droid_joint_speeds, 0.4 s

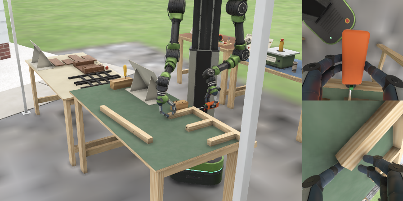R joints 2 9 69 -6 -63 -92, 563 -173 836, 20 55 -81, -19 83 52, 32, tips 0 -25 145, 12 29 144, -12 18 145. L joints -45 -21 98 -40 -76 -80, 300 94 823, 4 -7 -100, 73 68 -2, 35, tips 0 27 145, 12 -26 146, -12 -25 145. Torso joints 780. Base. Camera 2676 148 1815, -90 -20 -38, -21 98 0

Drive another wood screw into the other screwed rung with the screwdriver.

[0.02, -0.01, 0.13, 0.01, -0.11, -0.03, 0.72, 0.000, -0.025, 0.003, 0.000, 0.013, 0.001, 0.000, 0.025, 0.003, -0.01, -0.07, 0.06, 0.00, 0.01, 0.02, 0.84, 0.000, 0.000, 0.000, 0.000, 0.000, 0.000, 0.000, 0.000, 0.000, 0.000, 0.000, 0.000, 0.000]
